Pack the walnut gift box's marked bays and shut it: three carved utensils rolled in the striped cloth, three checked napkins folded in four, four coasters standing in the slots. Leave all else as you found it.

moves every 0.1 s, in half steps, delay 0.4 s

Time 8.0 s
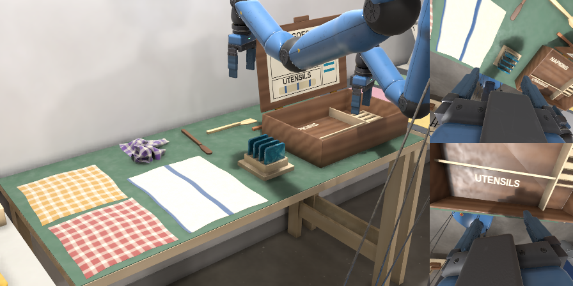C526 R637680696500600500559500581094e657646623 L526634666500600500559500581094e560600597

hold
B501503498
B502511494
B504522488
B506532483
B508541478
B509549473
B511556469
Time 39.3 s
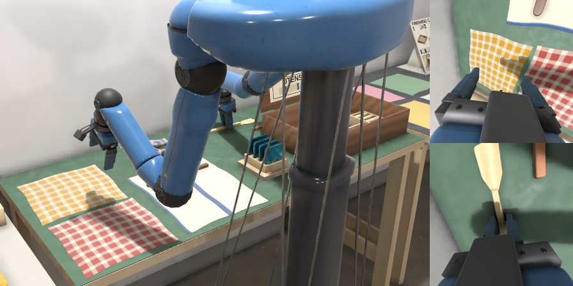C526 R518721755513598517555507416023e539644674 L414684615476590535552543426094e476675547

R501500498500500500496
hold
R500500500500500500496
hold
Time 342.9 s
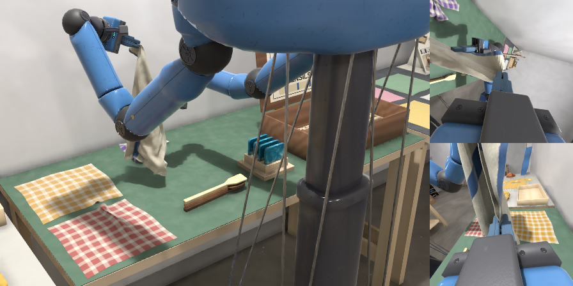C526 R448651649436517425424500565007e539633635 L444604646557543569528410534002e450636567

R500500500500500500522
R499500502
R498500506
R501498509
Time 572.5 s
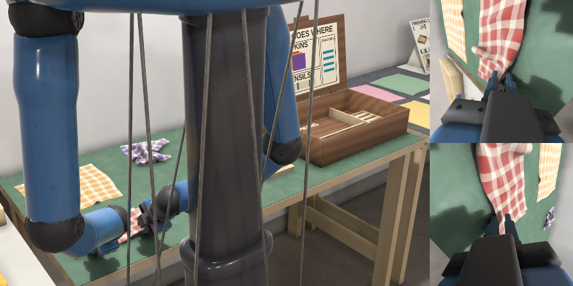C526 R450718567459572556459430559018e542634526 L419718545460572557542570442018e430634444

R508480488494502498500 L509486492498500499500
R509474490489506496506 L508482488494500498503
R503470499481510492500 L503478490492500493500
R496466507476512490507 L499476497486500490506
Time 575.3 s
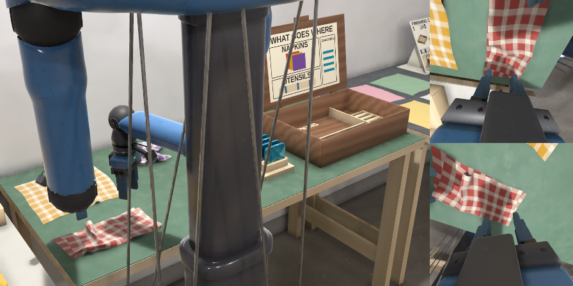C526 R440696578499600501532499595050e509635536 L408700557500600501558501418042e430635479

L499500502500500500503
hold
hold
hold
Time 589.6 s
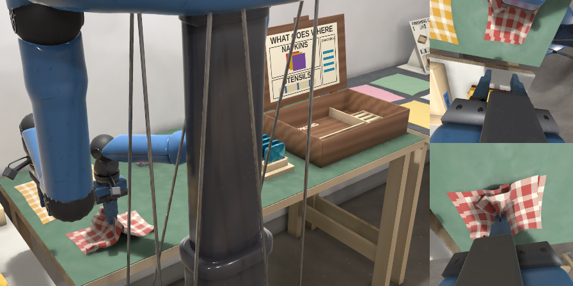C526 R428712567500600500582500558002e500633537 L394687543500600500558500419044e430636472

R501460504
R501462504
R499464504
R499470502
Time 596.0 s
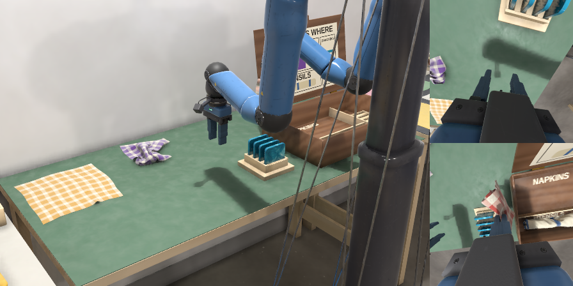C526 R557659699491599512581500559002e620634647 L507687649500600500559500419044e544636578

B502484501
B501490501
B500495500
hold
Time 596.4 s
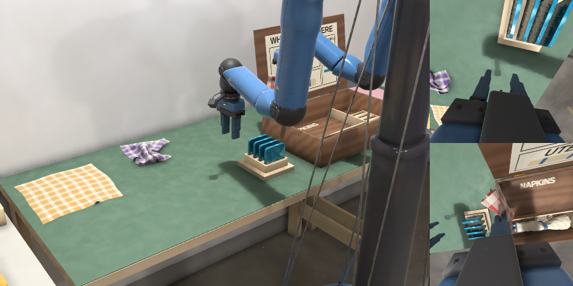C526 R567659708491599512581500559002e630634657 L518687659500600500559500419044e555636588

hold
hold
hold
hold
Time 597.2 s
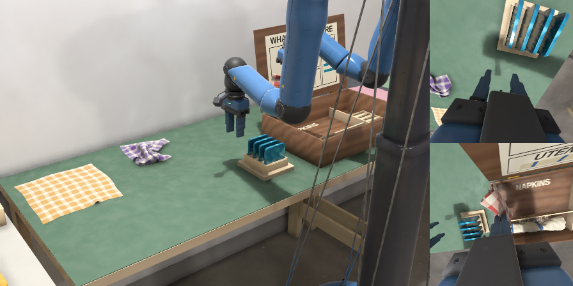C526 R570659711491599512581500559002e634634660 L521687661500600500559500419044e558636591

hold
hold
hold
hold
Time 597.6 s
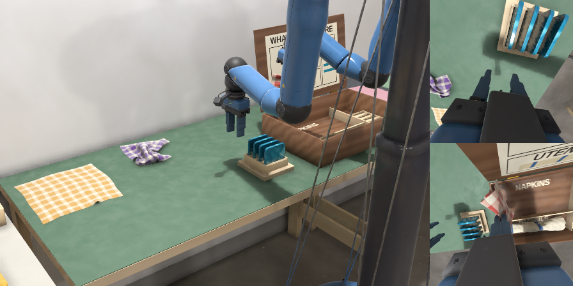C526 R570659712491599512581500559002e634634660 L521687662500600500559500419044e558636591

hold
hold
hold
hold
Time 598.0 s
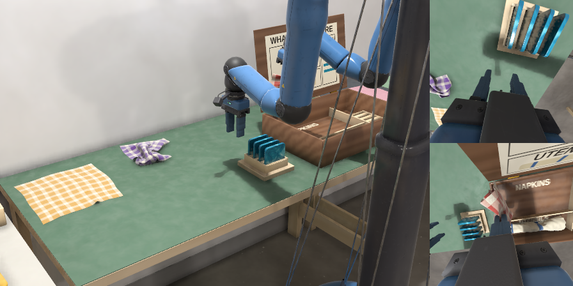C526 R570659712491599512581500559002e634634660 L521687662500600500559500419044e558636591

hold
hold
hold
hold
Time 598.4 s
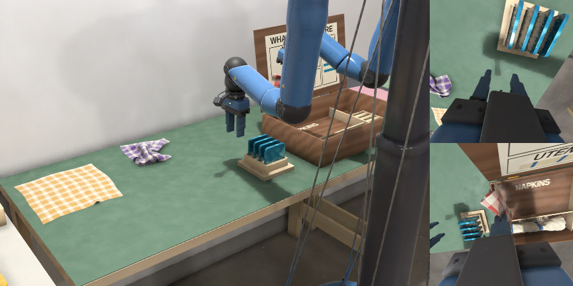C526 R570659711491599512581500559002e634634660 L521687662500600500559500419044e558636591

hold
hold
hold
hold
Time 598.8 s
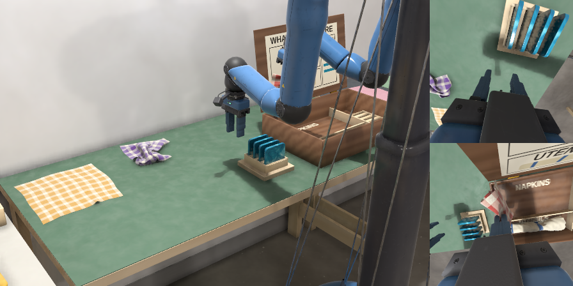C526 R570659712491599512581500559002e634634660 L521687662500600500559500419044e558636591

R504502501
R508508502498500499500
R515516505
R523522507497502497500
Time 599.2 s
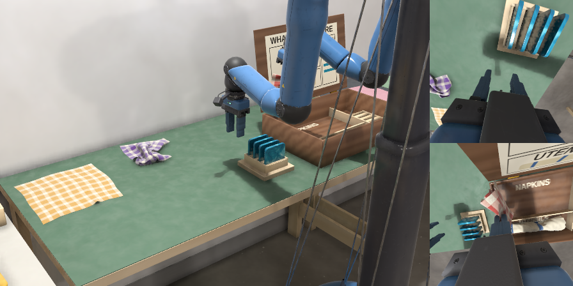C526 R570659712491599512581500559002e634634660 L521687662500600500559500419044e558636591

R529528507497502497500
R529534507495502496500
R523538507495500496500
R513542504495500494500
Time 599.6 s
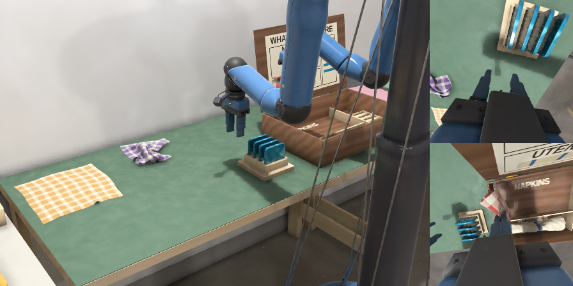C526 R573662712491599511581500559002e635634659 L521687662500600500559500419044e558636591

R508546502495500494500
R502546501497500497500
R502546501497500497500
R502546501495500496500
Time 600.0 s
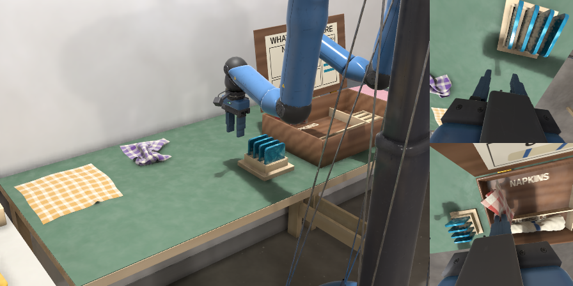C526 R578670714494600507581500558002e638635658 L521687662500600500559500419044e558636591

R502546501494500498500
R504546501494500498500
R510542507494500500500
R515536513494500505500
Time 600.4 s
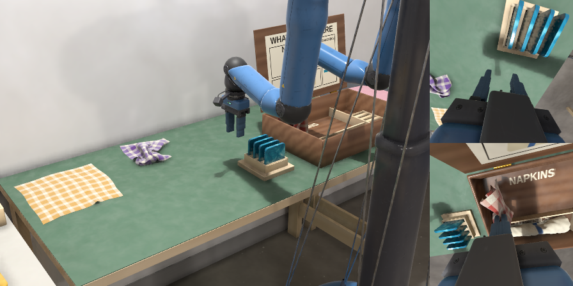C526 R579680714498600504581499558002e638635658 L521687662500600500559500419044e558636591

R521530515493500510500
R526528516490500514500
R530526520489500515500
R528528519488500517500
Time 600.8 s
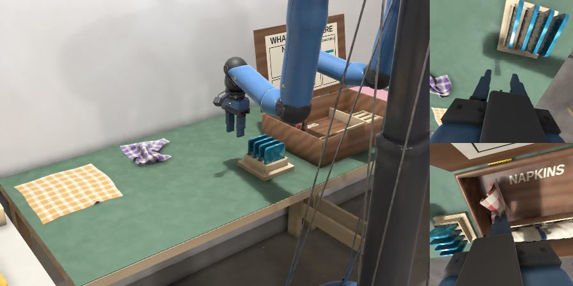C526 R580690715498600499582502558002e638635659 L521687662500600500559500419044e558636591

R526528518488500517500
R526528518488500517500
R526528518488500517500
R526528518488500519500
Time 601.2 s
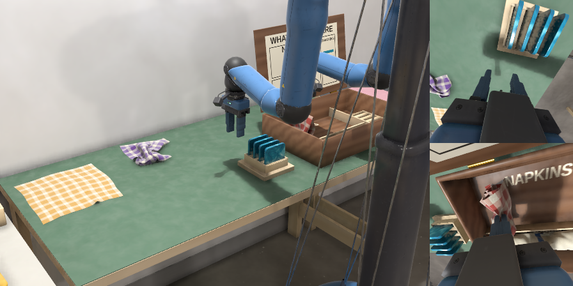C526 R586697719488599491581515557002e640635660 L521687662500600500559500419044e558636591

R526528518486500519500
R526528518486500519500
R524528518486500519500
R524526518486500519500
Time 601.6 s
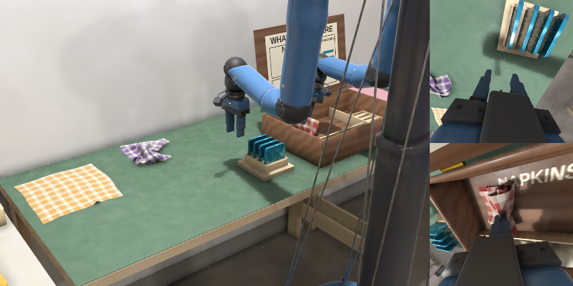C526 R592703723474595482577531555002e642635662 L521687662500600500559500419044e558636591

R526526518486500519500
R526526518488500519500
R524522518488500517500
R522518515490500514500
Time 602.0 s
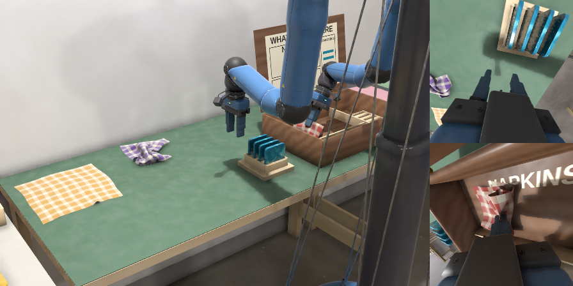C526 R597710727461587472571549551002e642633670 L521687662500600500559500419044e558636591

R515512511493500510500
R508506507496500505500
R503502503497500501500
hold
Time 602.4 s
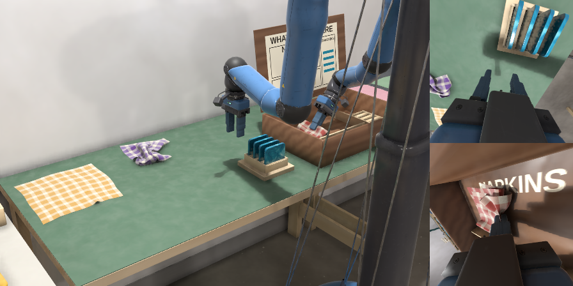C526 R603715731449578463563563545002e643629683 L521687662500600500559500419044e558636591

hold
hold
R502498501500500500518
hold
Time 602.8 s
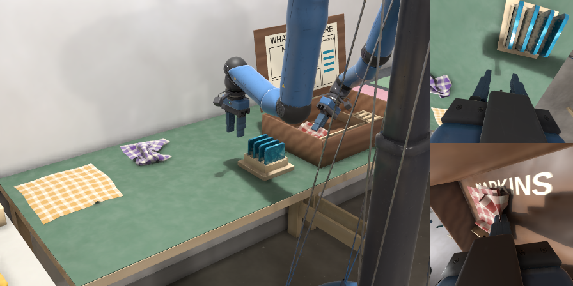C526 R604717732446574461560567543002e644625691 L521687662500600500559500419044e558636591

R504498501
R504496501
R505496504
R507496504
R510496507
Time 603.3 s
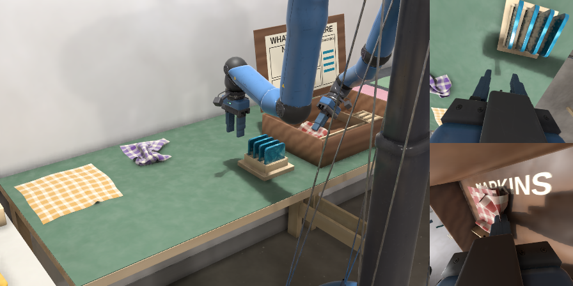C526 R605716733446574461561567543002e644625691 L521687662500600500559500419044e558636591

R514496510
R514492510
R514490509
R515480511505498497500
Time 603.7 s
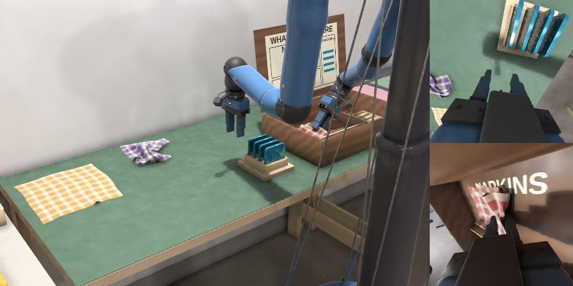C526 R606716733446574461561567543020e644625692 L521687662500600500559500419044e558636591

R517468512510494495506
R508456502516490490500
R497448497521486488510
R490446493523484486500
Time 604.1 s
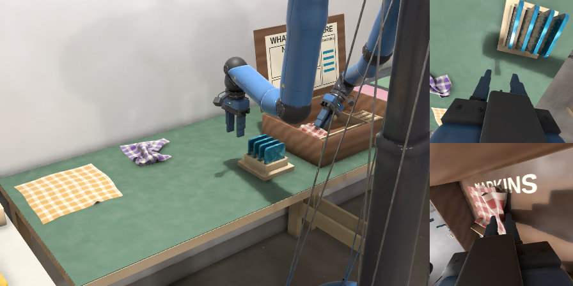C526 R609714735446574461561567543020e646624693 L521687662500600500559500419044e558636591

R486446490523484486500
R479452487522480490500
R471460485521476494500
R465466483520474496500 L501498503
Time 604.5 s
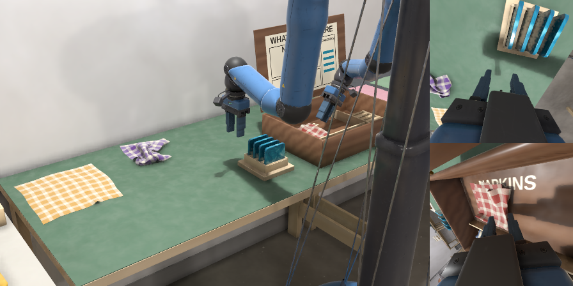C526 R611705737454582467561557555030e645630681 L521687662500600500559500419044e558636591

R464468481518472497504 L503494505502500501500
R464468481518472497500 L503490511
R464468482520474498505 L505486516503500503500
R464470482520474498500 L506480523505500504500
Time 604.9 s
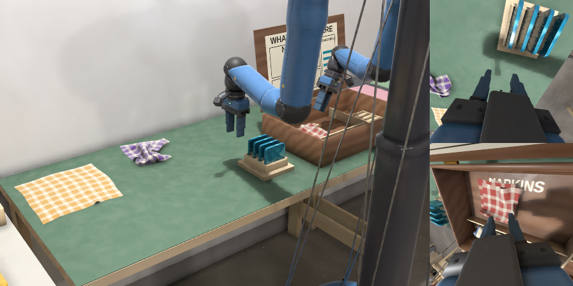C526 R606694734465591476556541572030e644633671 L521687662500600500559500419044e558636591

R464470482520474498500 L507478525505500504500
R464468482520472498500 L507478525505500504500
R463468484520472498503 L507478525505502504500
R463468484518474497500 L506478527505502504500
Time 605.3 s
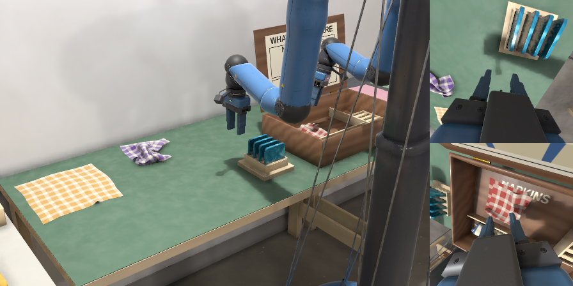C526 R598687730472595483540527587035e642634665 L522685664499600502559502419044e558636592

R464468482518474497500 L506478527505500504500
R464468482520474498500 L507476525505500504500
R464468482520474498503 L509476526505500504500
R464468482520474498500 L509478526505500504500
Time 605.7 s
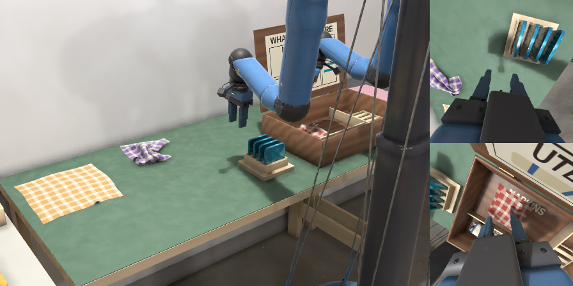C526 R590680727477597493521512597038e641635662 L523680670496600506559507419044e558636594

R463468484520472498500 L506478527505500504500
R463472484518472495500 L506476527505500504500
R463476484514472494500 L507476525505500504500
R464480482513472493500 L507478525505502504500
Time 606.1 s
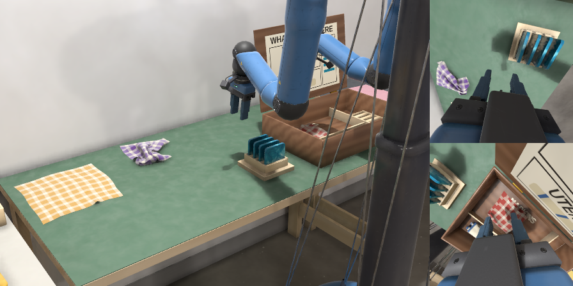C526 R582673723480598503501497600041e640635659 L525675675493599510558512419044e557635597

R464484482511470493500 L509478526505502504500
R464486482511470493500 L509478526505500504500
R466488481511470493500 L506476527505500504500
R470490482511472493500 L505478525505500504500
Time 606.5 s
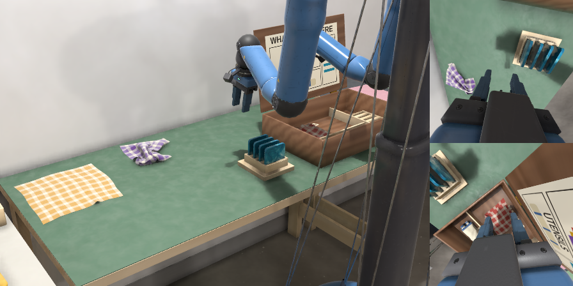C526 R574667719482598512480484597041e638635659 L526670681490599514558517420044e557635601

R471490485509476492500 L506482521
R478490489506482495500 L506486514504500501500
R487494494503490497500 L503492509
R494498498503494499500 L501496504
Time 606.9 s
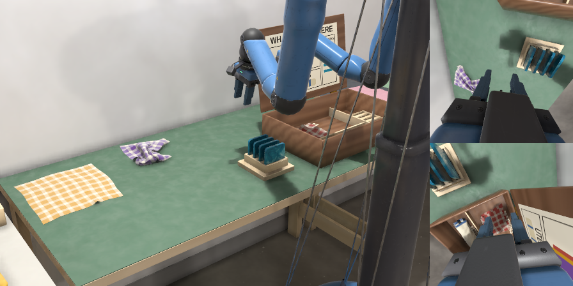C526 R566664716484597517457478588041e634634660 L528665687487598517557521420044e556634604

hold
hold
hold
B500502500
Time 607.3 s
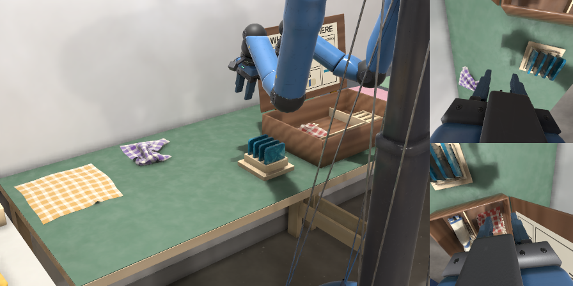C526 R561662713486597520445476580041e631634660 L529662691486597520556524421044e556633607

B500508500
B500515500
B500521500
R494498494 B500527500
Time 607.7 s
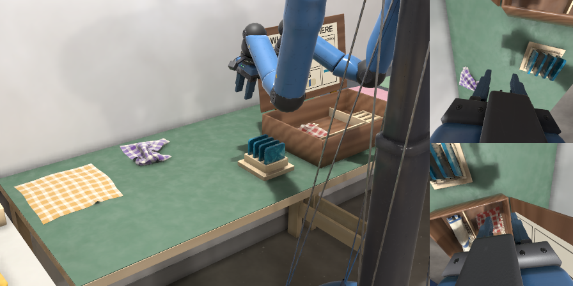C526 R561662713486597520443476579041e631634660 L529662691486597520556524421044e556633607

B500534499
B500539499
B500543500
B500548500
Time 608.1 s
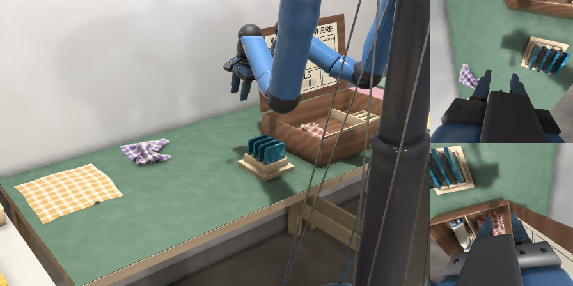C526 R555662709486597520444476579041e626634657 L524662687486597520556524421044e551633604

B500552499
B500555499
B500557500
B500559500
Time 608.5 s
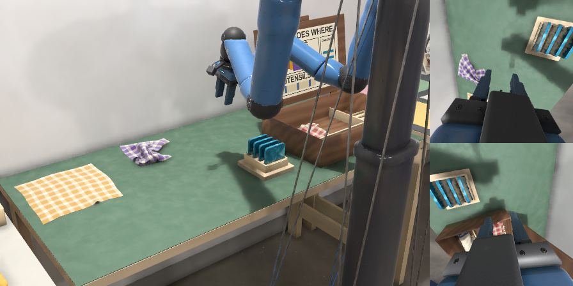C526 R541662698486597520444476579041e613634647 L509662676486597520556524421044e538633594

B500560499
B500560499
B500560500
B500559500
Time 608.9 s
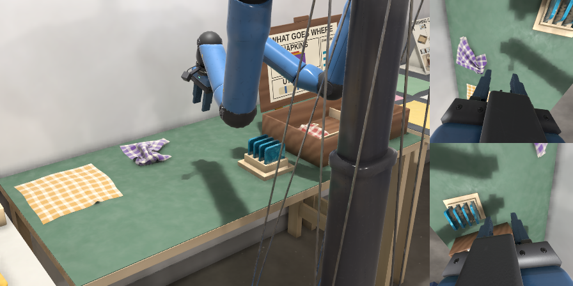C526 R521662684486597520444476579041e594634632 L489662662486597520556524421044e519633579

B500556499
B500554499
B500551500
B500547500
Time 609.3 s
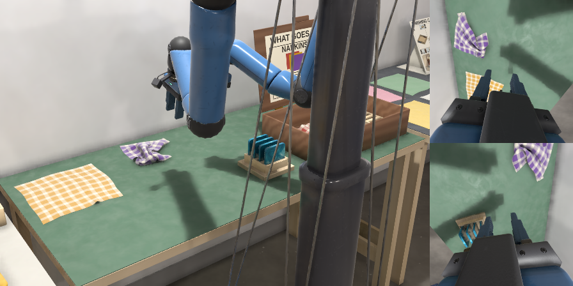C526 R499662668486597520444476579041e572634616 L468662646486597520556524421044e497633564

B500542499
B500537499
B500532500
B500526500
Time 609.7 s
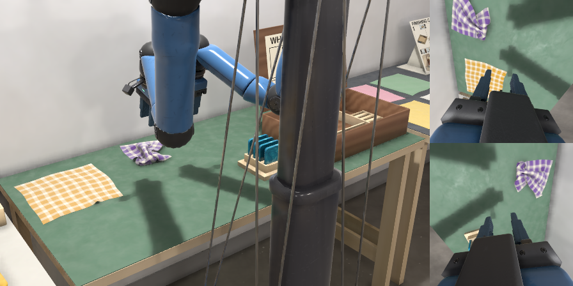C526 R480662654486597520444476579041e553634602 L449662632487597520556524421044e477633550

B500519500
B500513500
B500507500
hold
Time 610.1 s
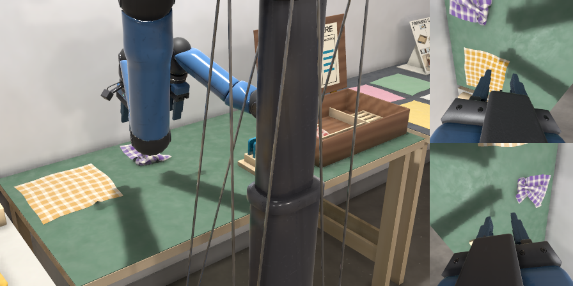C526 R467662645486597520444476579041e539634592 L436662623487597520556524421044e464633540

B500500500
B500502500
B500503500
B500504500
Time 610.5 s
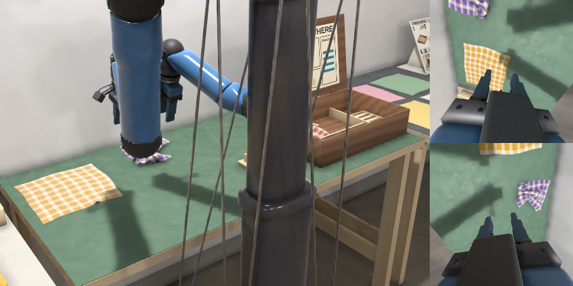C526 R464662642486597520444476579041e534634589 L432662620487597520556524421044e459633536

B500505500
B500506500
B500506500
B500506500
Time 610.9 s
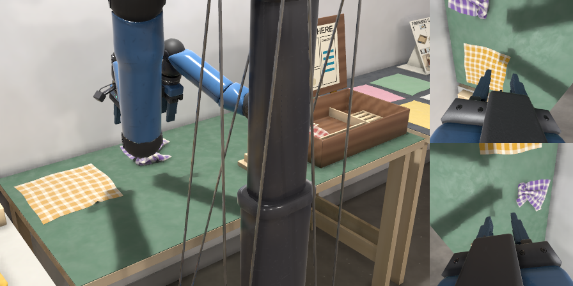C526 R464662642486597520444476579041e534634588 L432662620486597520556524421044e458633536

B500507500
B500508500
B500509500
B500510500
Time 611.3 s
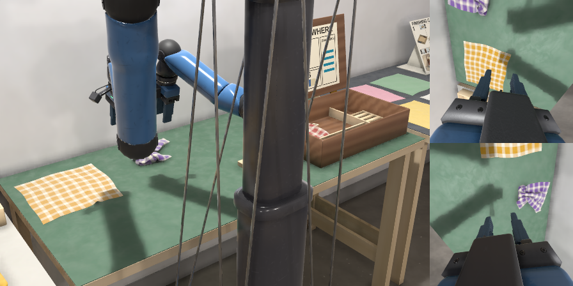C526 R461662640486597520444476579041e532634587 L430662618486597520556524421044e456633534

B500510500
B500510500
B500510500
B500510499
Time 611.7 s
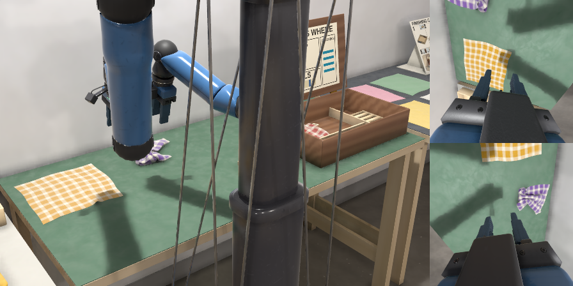C526 R458662638486597520444476579041e529634585 L427662616486597520556524421044e454633532

B500510499
B500511500
B500511500
B500511500
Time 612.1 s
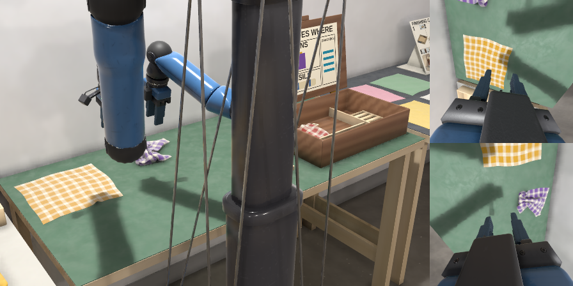C526 R455662635486597520444476579041e525634582 L423662613486597520556524421044e450633530

B500510500
B500510500
B500509500
B500509500
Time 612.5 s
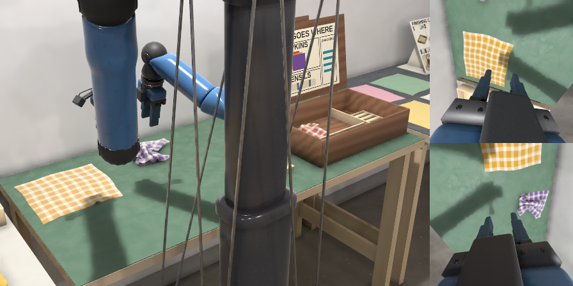C526 R451662633486597520444476579041e522634579 L419662611486597520556524420044e446633527

B500508500
B500508500
B500508500
B500507500
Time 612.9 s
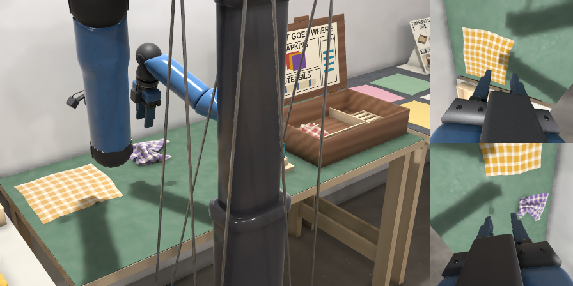C526 R447662630486597520444476579041e518634577 L416662608486597520556524420044e442633524

B500506500
B500505500
B500504500
B500503500
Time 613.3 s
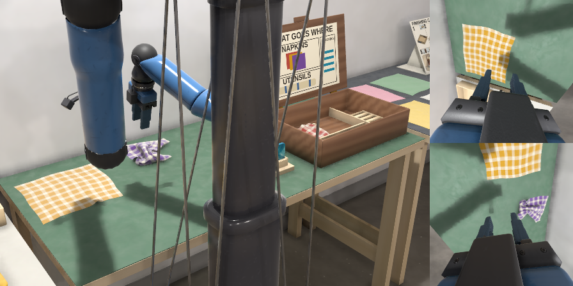C526 R445662628486597520444476579041e515634575 L413662606486597520556524420044e440633522

hold
B500501500
hold
hold
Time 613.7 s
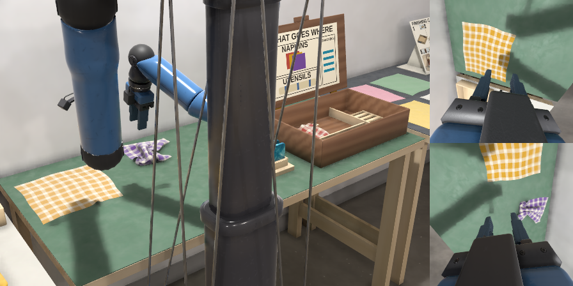C526 R443662627486597520444476579041e513634573 L411662605486597520556524421044e438633521

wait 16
R500502500 L500502500
R500512500e500514500 L500512500e500514500
R500528500e500530500 L500528500e500530500
R500540500e500540500 L501540498e500540500
R500548500e503542499 L500548500e501542498
